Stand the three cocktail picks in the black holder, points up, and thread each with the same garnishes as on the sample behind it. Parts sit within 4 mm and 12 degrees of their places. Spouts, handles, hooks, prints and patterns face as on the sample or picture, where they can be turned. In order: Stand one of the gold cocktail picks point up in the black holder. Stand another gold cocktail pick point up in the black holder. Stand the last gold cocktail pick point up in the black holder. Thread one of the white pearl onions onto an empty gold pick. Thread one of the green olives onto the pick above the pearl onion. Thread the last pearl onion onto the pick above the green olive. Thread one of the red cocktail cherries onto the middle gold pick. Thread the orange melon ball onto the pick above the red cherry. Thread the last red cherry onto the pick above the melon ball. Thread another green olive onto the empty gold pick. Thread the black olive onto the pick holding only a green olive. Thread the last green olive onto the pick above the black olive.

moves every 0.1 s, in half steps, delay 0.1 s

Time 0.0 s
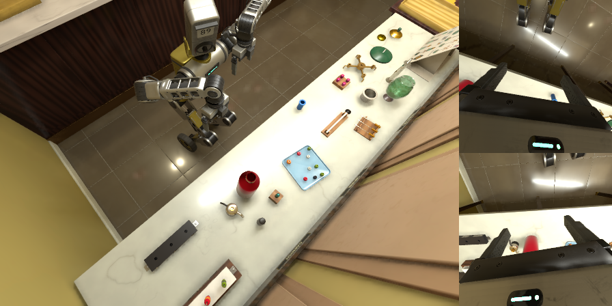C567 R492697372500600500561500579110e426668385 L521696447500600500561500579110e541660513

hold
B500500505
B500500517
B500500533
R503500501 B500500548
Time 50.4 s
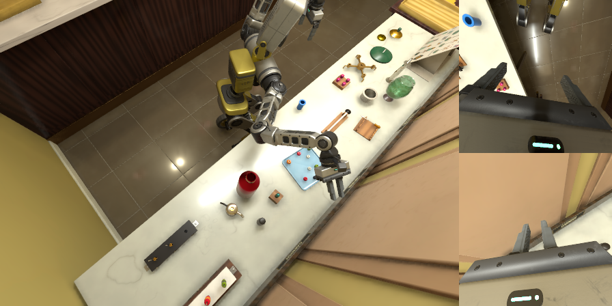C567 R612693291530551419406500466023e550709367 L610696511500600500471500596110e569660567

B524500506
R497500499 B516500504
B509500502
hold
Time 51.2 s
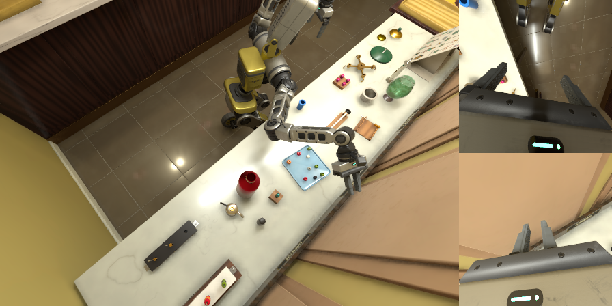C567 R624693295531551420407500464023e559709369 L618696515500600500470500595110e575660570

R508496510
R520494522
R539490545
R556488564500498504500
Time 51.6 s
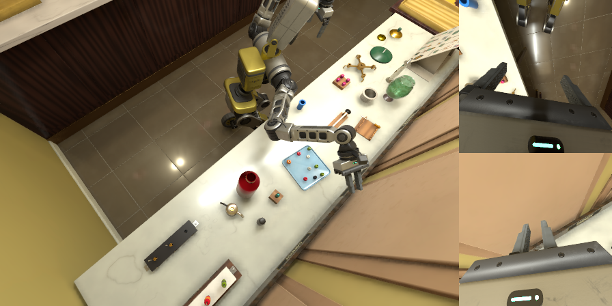C567 R627692298531551420407500464023e560708369 L618696515500600500470500595110e575660570

R568492579498488516500
R573502585494476528500
R573512587493464542500
R573520587489456549500
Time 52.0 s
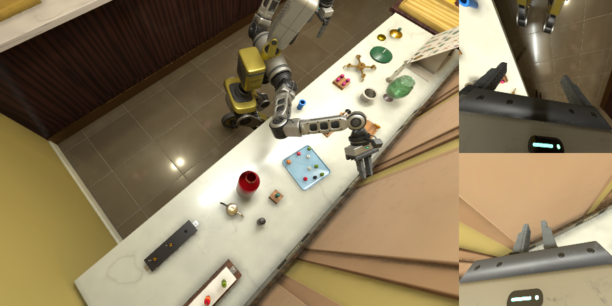C567 R642691315533553422412486454023e566702370 L618696515500600500470500595110e575660570

R572526583488452552500e536482499
R565530577488450552500e538488498
R561532573488448550500
R560532571487448548500
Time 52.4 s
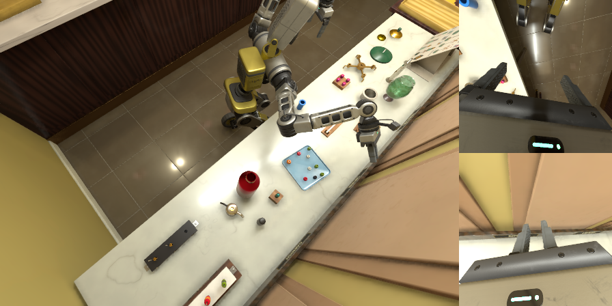C567 R655696331537560428440456433023e572699369 L618696515500600500470500595110e575660570

R558534570486448546500
R556536566484446545500
R556538564483444543500
R554538565485442543500
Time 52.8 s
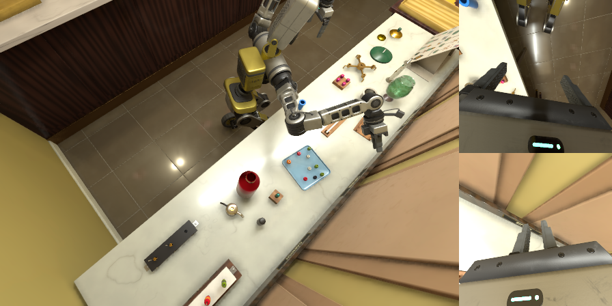C567 R667703345540566437488435425023e580696370 L618696515500600500470500595110e575660570

R554540565484442541500
R551542564483442539500
R553544563481440538500
R553544563480438536500
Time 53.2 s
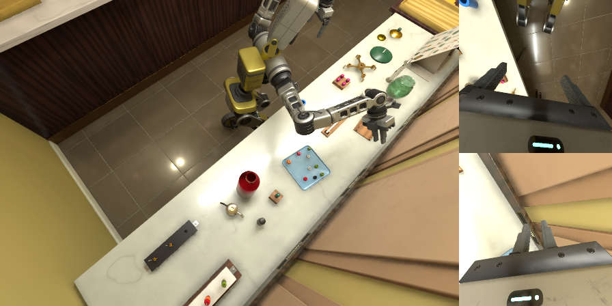C567 R679712359544572446539431439023e588695370 L618696515500600500470500595110e575660570

R550546562481438533500
R551546564480438532500
R551548564480436530500
R551550564480436530500
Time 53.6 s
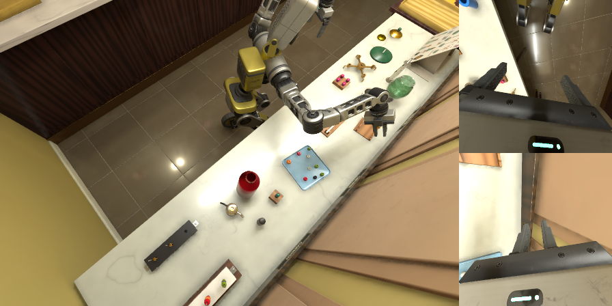C567 R690722372547577456576440476023e598695372 L618696515500600500470500595110e575660570

R553552563481436527500
R554554565479434523500
R555556568478434521500
R556560570478434521500
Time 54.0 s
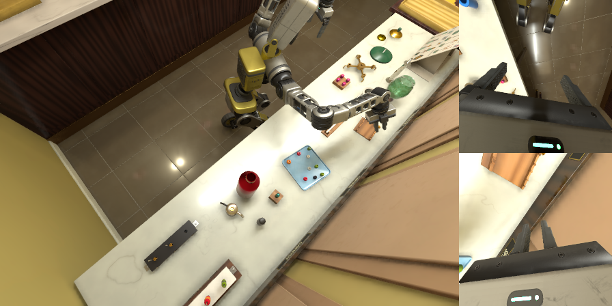C567 R701733386549581467587457524023e608693376 L618696515500600500470500595110e575660570

R559564571479436517500
R560566571482442514500
R556564566487458510500
R549558558493474505500
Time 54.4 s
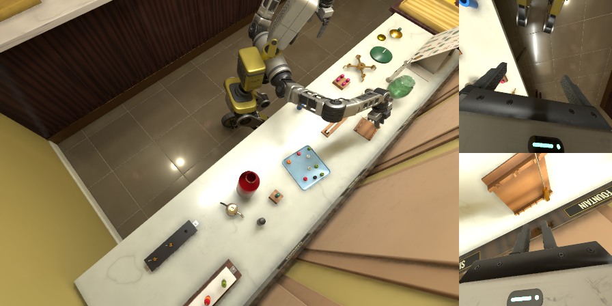C567 R713747401550583477571475566023e620690384 L618696515500600500470500595110e575660570

R533542541496488501500
R520526524
R511510511
hold
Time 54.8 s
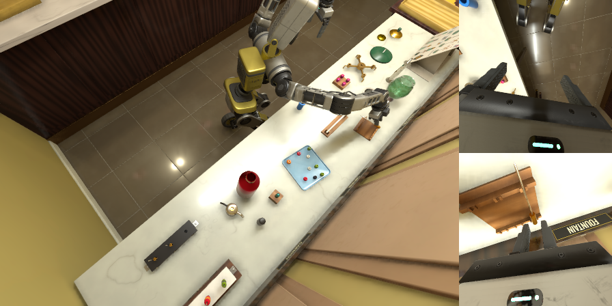C567 R721756410550584480563480575023e630690393 L618696515500600500470500595110e575660570

hold
R500500500
hold
R500500500
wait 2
R498504494
R494508491
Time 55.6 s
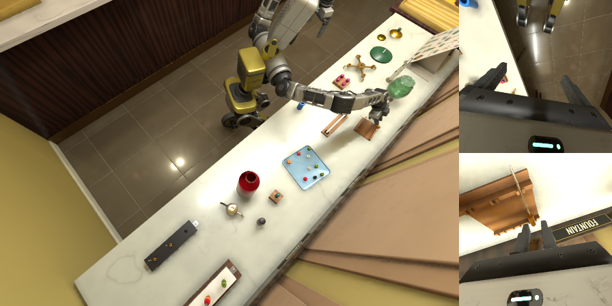C567 R722757410551584480563480575023e631690393 L618696515500600500470500595110e575660570

R494512491502502499500
R499512496
R503514501
R503516503
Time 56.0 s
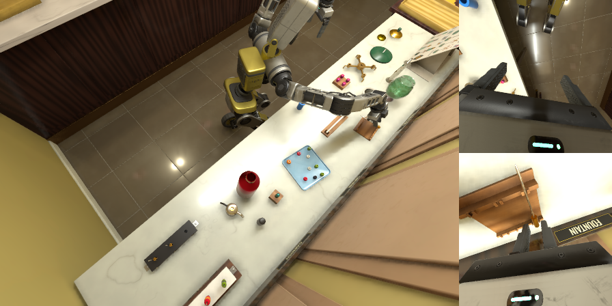C567 R721759409551584480564479574023e630692392 L618696515500600500470500595110e575660570

R503520503
R503522503
R501520504
R501516502
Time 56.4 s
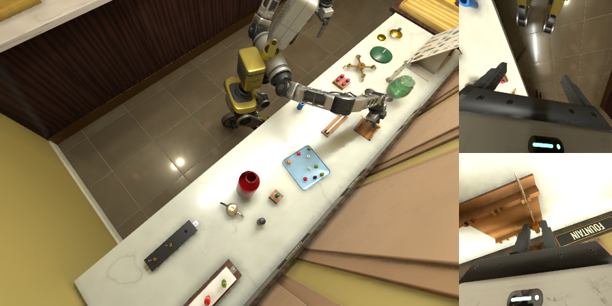C567 R722764410551584480564479574023e632693393 L618696515500600500470500595110e575660570

R501508502
hold
hold
R500500500500500500477
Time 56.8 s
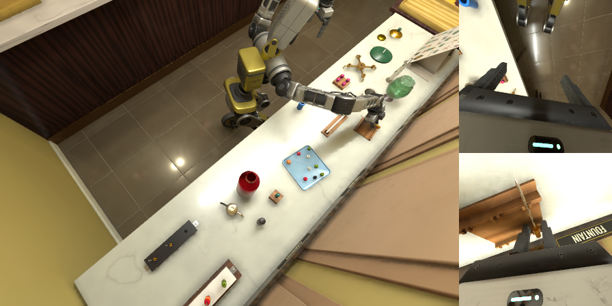C567 R722765410551584480564479574023e632693393 L618696515500600500470500595110e575660570

hold
hold
hold
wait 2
R499490498
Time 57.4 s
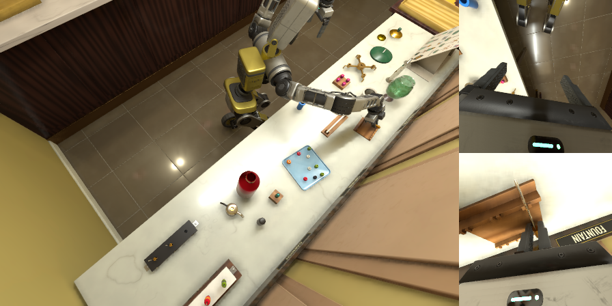C567 R722765410551584480564479574011e632693393 L618696515500600500470500595110e575660570

R499474498
R499450498
R500430500
R498416501e483482496
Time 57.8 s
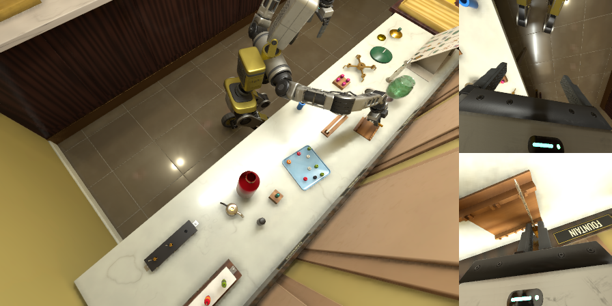C567 R722758410551584480564479574011e631691393 L618696515500600500470500595110e575660570

R498408501
R499406498
R500404500
R500404500
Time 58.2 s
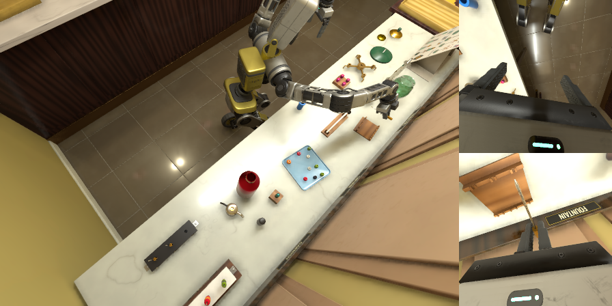C567 R721736410551584480564479574011e627685393 L618696515500600500470500595110e575660570

R500402500
R500402500
R500404500
R502416499
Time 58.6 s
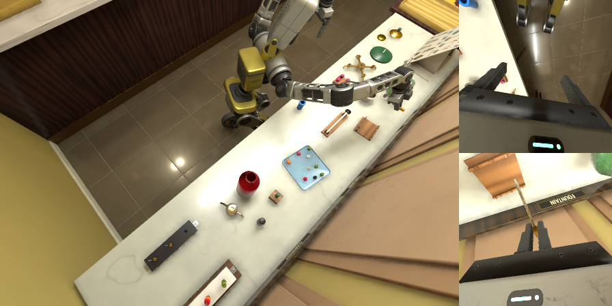C567 R721717410551584480564479574011e625681396 L618696515500600500470500595110e575660570

R502430499
R500446500
R500456500
R500474500
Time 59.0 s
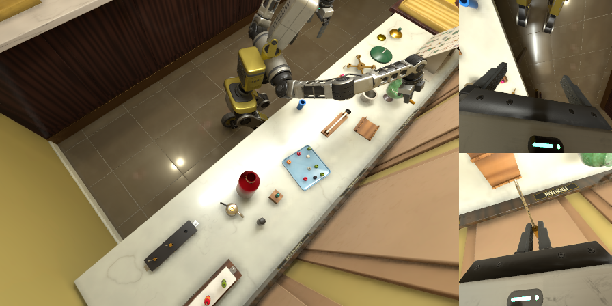C567 R721703410551584480564479574011e626677402 L618696515500600500470500595110e575660570

hold
hold
B499500500
B496500499
B489500498
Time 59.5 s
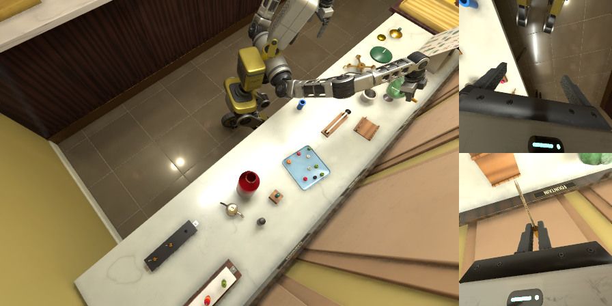C567 R721701410551584480564479574011e626676403 L618696515500600500470500595110e575660570

B481500496
B473500494
B465500492
B458500491
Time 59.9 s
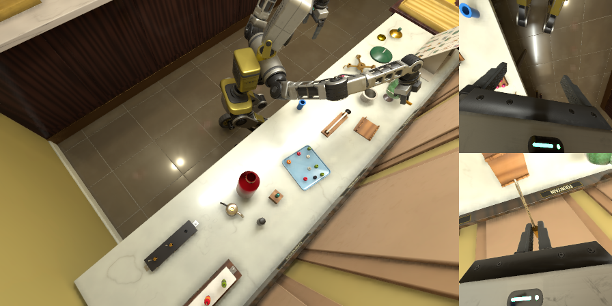C567 R711702405550584479565479573011e618676400 L610696511500600500471500596110e569660567

B452501490
B446501489
B441501487
B437501486
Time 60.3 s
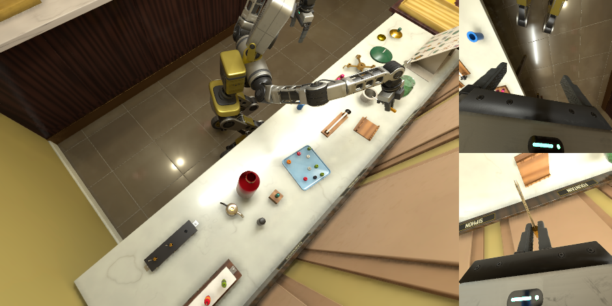C567 R685701392550584478567479571011e589676391 L587696503500600500475500597110e547660559

B434501485
B431501485
B428501485
B427501485
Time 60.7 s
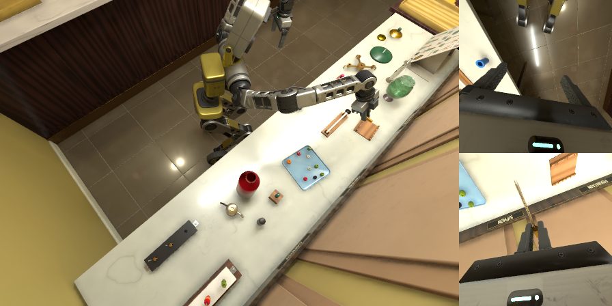C567 R656702380549584476570479568011e565676383 L564696494500600500479500598110e529660553

B427501484
B428501484
B430501485
B432501486
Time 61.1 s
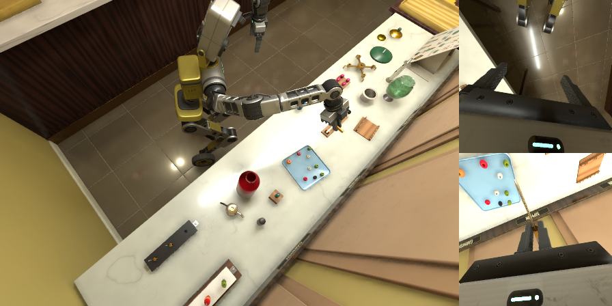C567 R621701367548584474573479565011e531676374 L534696485500600500483500599110e502660546

B436501486
B440500487
B445500488
B450500489
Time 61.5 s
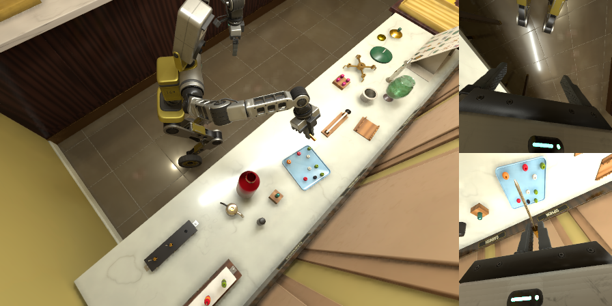C567 R587701355547584471576479562011e493676366 L505696477500600500488500599110e472660539

B457501490
B463501492
B471500494
B478500495
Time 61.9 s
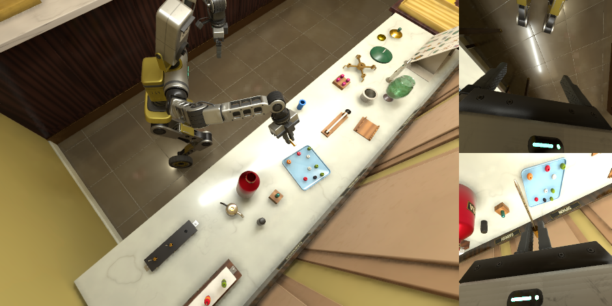C567 R568701350546584470577479560011e474676363 L489696474500600500490500599110e458660537

B486500497
hold
hold
hold
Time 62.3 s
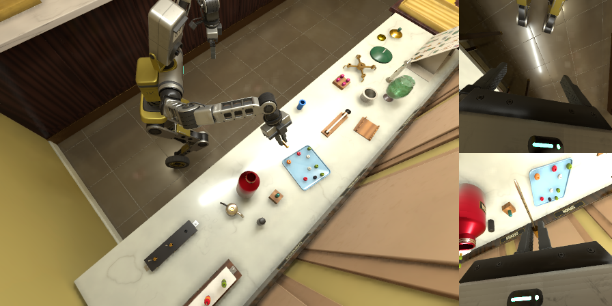C567 R564701349546584470578479559011e470676363 L486696473500600500491500600110e455660536

hold
hold
R488494498
R473488498
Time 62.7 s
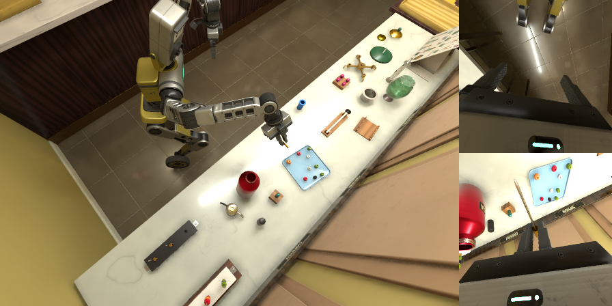C567 R564701349545584470578479559011e470676363 L486696474500600500491500600110e455660536

R446478494
R422474488502504499500
R404478480505518496500
R396490472510532492500
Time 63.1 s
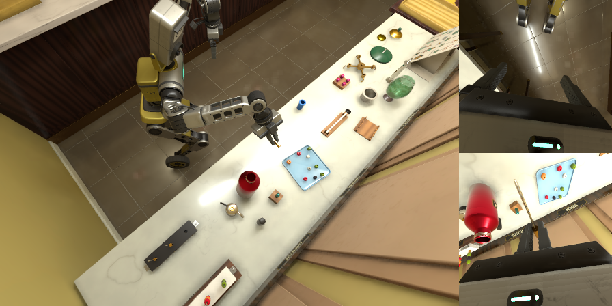C567 R551697347546583469579478557011e460674358 L486696473500600500491500600110e455660536

R402502466514546486500
R410514463517558483500
R419522459518564480500e440534463
R425528459516566476500
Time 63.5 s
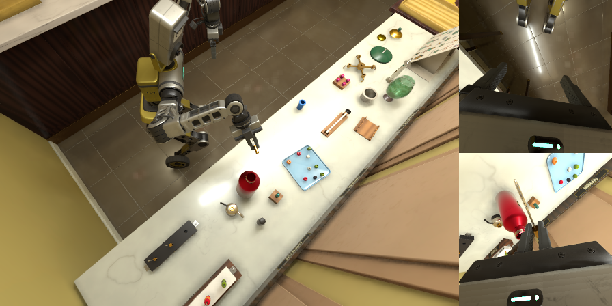C567 R531698340543582462590464524011e443678349 L486696473500600500491500600110e455660536

R431532456516566474500
R434534458515566473500
R438536458516564470500
R442538456515564468500
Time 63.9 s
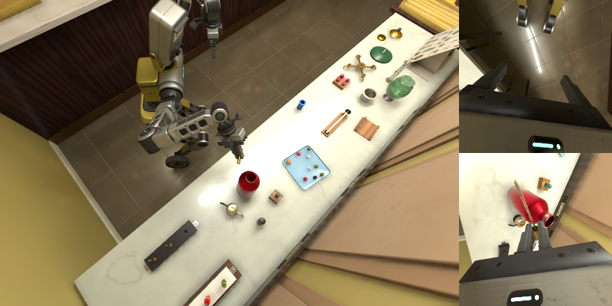C567 R515706330539578451578444472011e429690340 L486696474500600500491500600110e455660536

R444540456513564469500
R446542455513564467500
R448542456511562463500
R450542455510560461500
